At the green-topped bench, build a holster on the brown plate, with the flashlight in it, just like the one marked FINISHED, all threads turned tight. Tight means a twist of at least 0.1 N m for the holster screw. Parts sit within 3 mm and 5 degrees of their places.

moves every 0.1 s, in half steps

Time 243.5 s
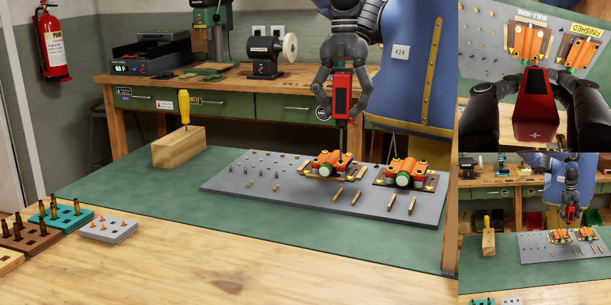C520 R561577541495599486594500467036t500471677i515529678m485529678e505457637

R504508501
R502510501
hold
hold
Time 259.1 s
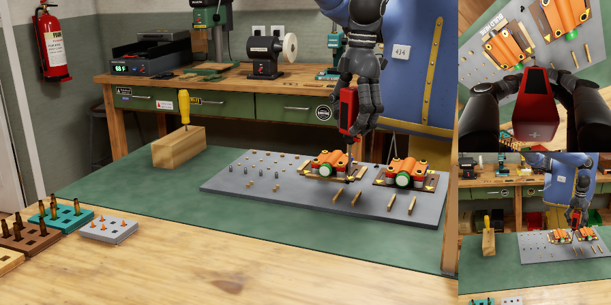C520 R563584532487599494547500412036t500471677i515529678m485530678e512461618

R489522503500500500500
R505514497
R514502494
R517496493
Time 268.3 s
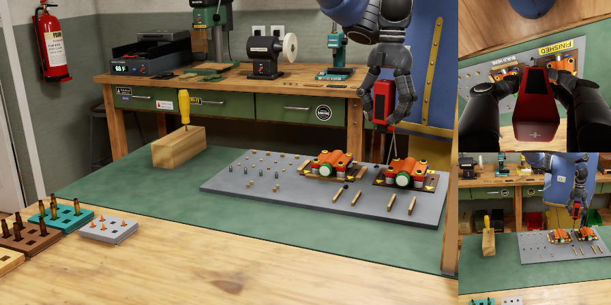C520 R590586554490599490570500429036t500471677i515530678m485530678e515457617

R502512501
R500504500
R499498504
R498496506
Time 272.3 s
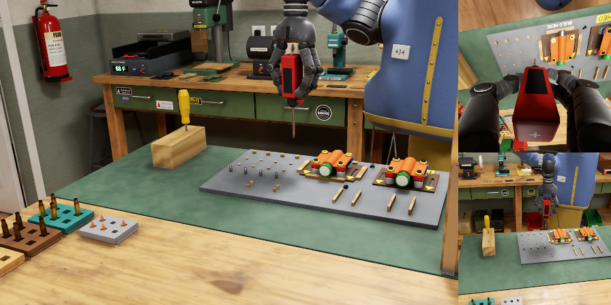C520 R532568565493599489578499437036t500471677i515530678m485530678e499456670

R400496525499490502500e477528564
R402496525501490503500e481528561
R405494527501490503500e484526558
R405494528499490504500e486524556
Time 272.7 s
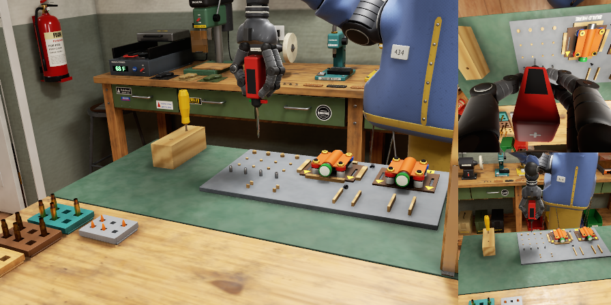C520 R509568571494599489583499444036t500471677i515530678m485530678e494462684

R404494530499492504500e487524553
R404494530501492503500e489524547
R404494530501490503500e491524541
R406494531499492502500e492522539
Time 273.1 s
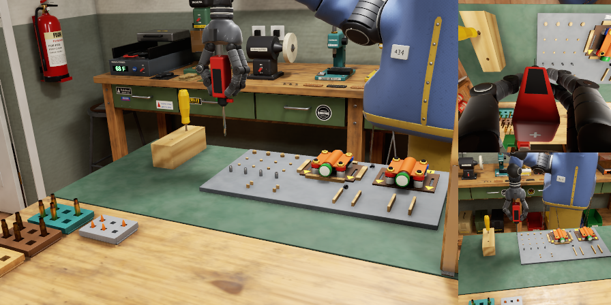C520 R487568578494599488587499450036t500471677i515530678m485530678e492467695

R406494533499494502500e492520537
R407494535501494503500e494518532
R408494538501494503500e495518528
R409494540501494503500e496518526
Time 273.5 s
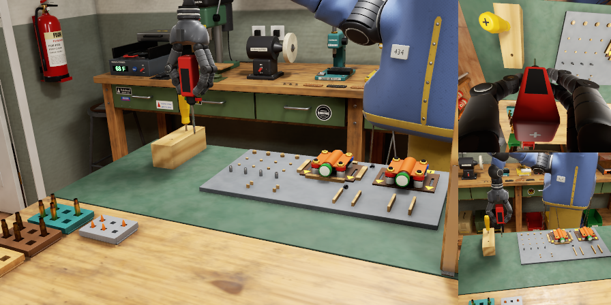C520 R465568586495599488589499454036t500471677i515530678m485530678e491470702

R418496541e497516524
R430498536e496514520
R452504527e496512513
R471510518499500502500
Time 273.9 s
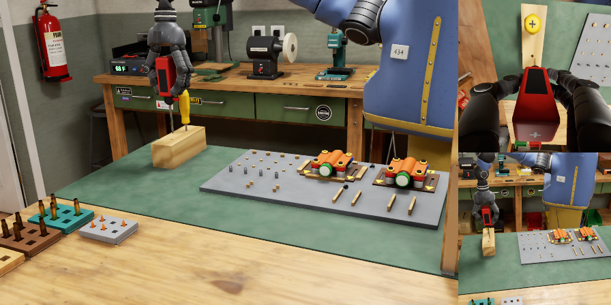C520 R451569593495599487589499455036t500471677i515530678m485530678e491473707

R489506509
hold
hold
hold
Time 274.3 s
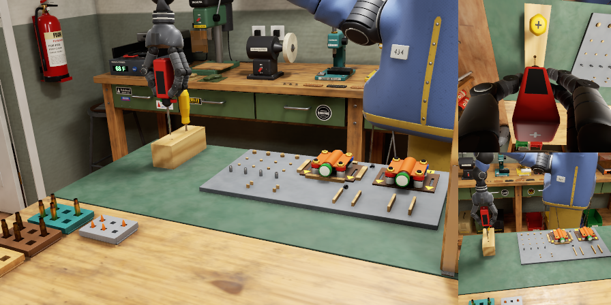C520 R450570594495599487589499455036t500471677i515530678m485530678e490474708

hold
R504502501
R506510502
R506514502
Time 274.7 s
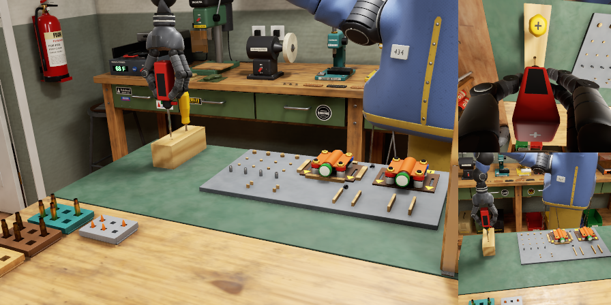C520 R450572594494599487589499455036t500471677i515530678m485530678e490475708

R504516501
R504526501
R504538501
R504546501e488522498
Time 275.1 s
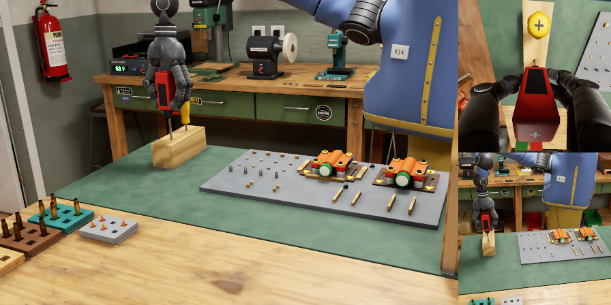C520 R450580594494599487589499455036t500471677i515530678m485530678e488479708

R503546499e489520496
R503538499e490522499
R504528501
R504512501
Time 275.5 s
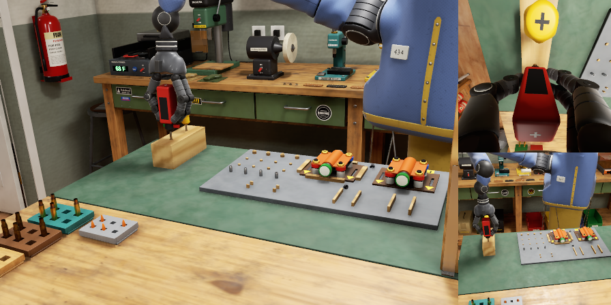C520 R450589594495599487589499455036t500471677i515530678m485530678e486482708

hold
hold
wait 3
R502494501
hold
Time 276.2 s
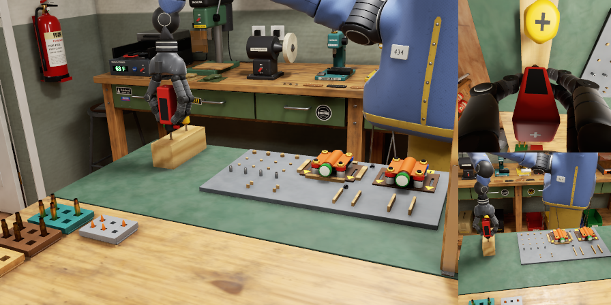C520 R450589594494599487589499455036t500471677i515530678m485530678e486483708

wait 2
Rt500511496i500492498m500491497
Rt500501500i500499500m500499500
Rt500499500i500501500m500501500
Rt500498500i500503500m500503500
Rt500497500i500504500m500504500
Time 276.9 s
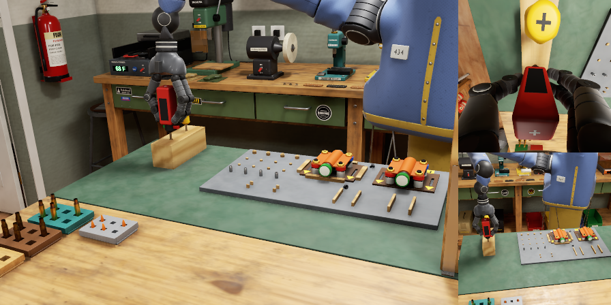C520 R450589594494599487589499455041t500468677i515532678m485532678e486483708

Rt500491500i500508500m500508500
Rt500486500i500512500m500512500
Rm500509500
Ri500506500
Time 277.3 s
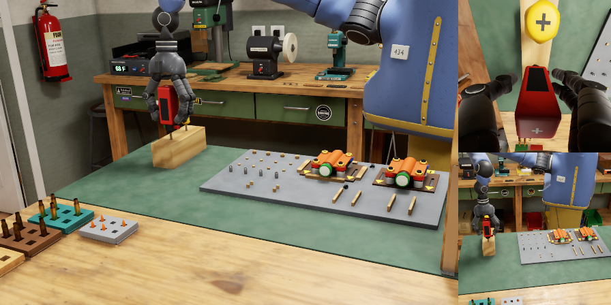C520 R450589594494599487589499455065t500455677i515543678m485543678e486483708

Rm500502500
hold
hold
R504486499
R504464499
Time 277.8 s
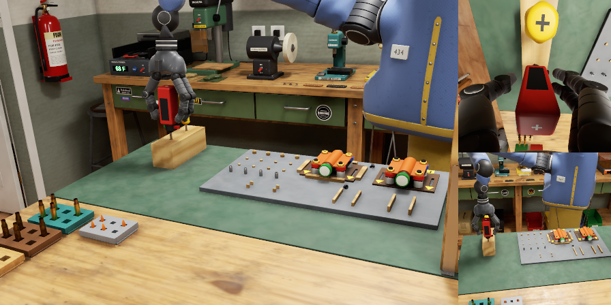C520 R450587595495599487589499455067t500454677i515544678m485544678e486482708

R504438499
R504412499e517464499
R504402499e520456496
R505400497e521460494
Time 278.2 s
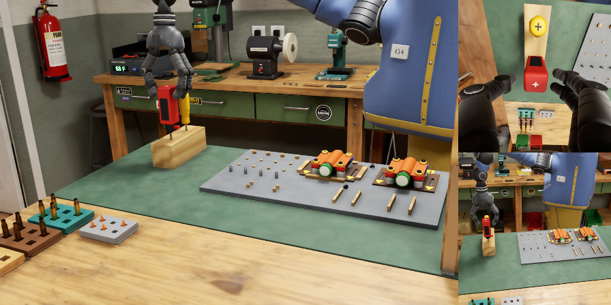C520 R450569595494599487589499455067t500454677i515544678m485544678e490475709

R503414499e517468493
R503434499502500501500
R503458499
R502482501
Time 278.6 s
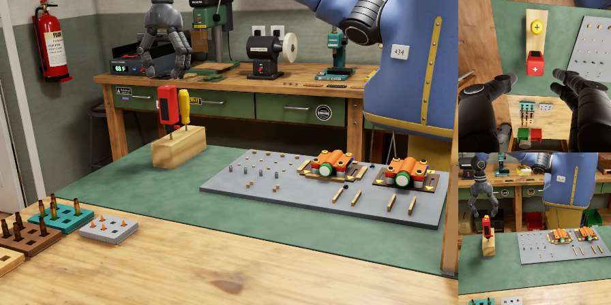C520 R450556594494599487589500455067t500454677i515544678m485544678e493468708

hold
hold
R504496499
Rt500498501i500502501m500503501
Rt500488503i500514503m500514503
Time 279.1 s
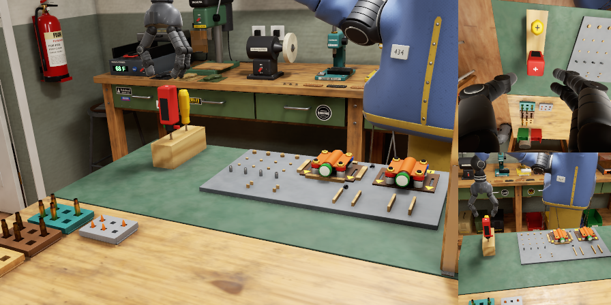C520 R450556594494599488589500455070t500453678i515545679m485545679e494468708

Rt500474504i500530503m500524503
Rt500461500i500534500m500538500
Rt500469498i500532497m500534497
Ri500520496
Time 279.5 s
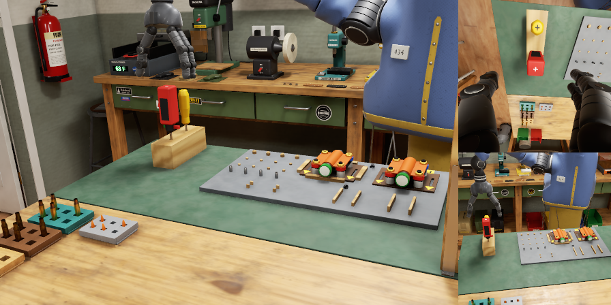C520 R450556594494599488589500455142t500416680i515580681m485581681e494468708

Rt500491497
Rt500494498
Rt500496498
R515496492t500508500i500492500m500492500
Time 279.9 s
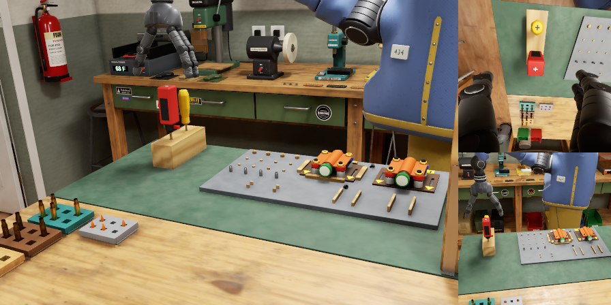C520 R450556594494599488589500455152t500407677i515590678m485590678e494468708

R536496480500498500500t500513500i500488500m500488500
R558496464502496501500t500511500i500489500m500489500
R577494451503496499500t500509499i500489499m500490499e503484465
R589496444503496499500t500507499i500489499m500490499e503482459
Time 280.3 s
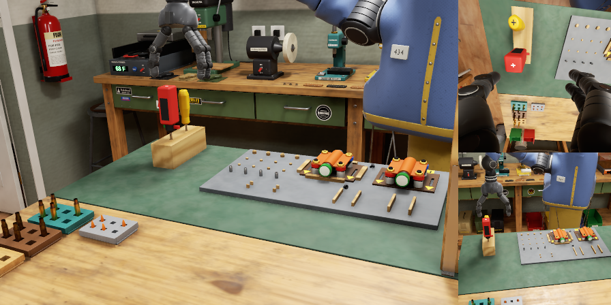C520 R464556586495599489590500457129t500422677i515574678m485574678e494466703

R593494444503496499500t500506500i500489500m500489500e501484456
R593498446503496499500t500506500i500488500m500488500e501486452
R593506446503494497500t500507500i500487500m500488500e501490450
R595512444501494496500t500508500i500488500m500488500e500494448
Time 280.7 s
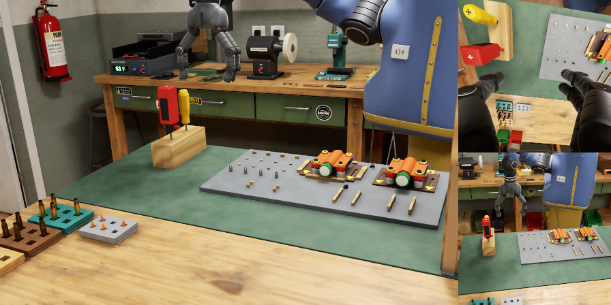C520 R484557574495599491592501461106t500431677i515559678m485560678e495461691

R595514444501496498500t500509500i500488500m500488500e499494445
R593514446503496499500t500509500i500488498m500488500e500494441
R593516446503494497500t500509500i500488493m500488494e502496435
R593522446501494496500t500509500i500488488m500488489e502500435
